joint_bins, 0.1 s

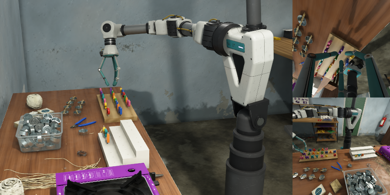R joints 105 95 -105 59 -69 92 -29, 385 -682 83, 7 33 -94, -99 14 -2, 30, tips 0 -22 199, 18 11 200, -18 11 200. Torso joints 253. Base. Camera 894 1190 647, -33 -89 -31, -94 35 0

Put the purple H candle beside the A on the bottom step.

125 129 124 129 132 121 131 35 128 131 128 125 126 128 132 126 128 128 128 128 128
